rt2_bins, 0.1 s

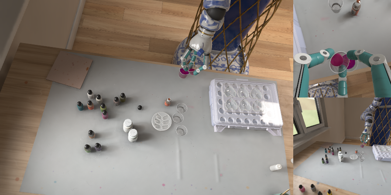R 514 -314 82, 48 -13 -87, -61 -76 -23, 32, tips 0 -26 147, 16 10 144, -23 14 147. Camera 1065 -510 944, -42 3 -91, -11 99 9

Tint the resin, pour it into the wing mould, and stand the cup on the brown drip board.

0 128 128 129 116 135 128 224 128 128 128 128 128 128 128 128 128
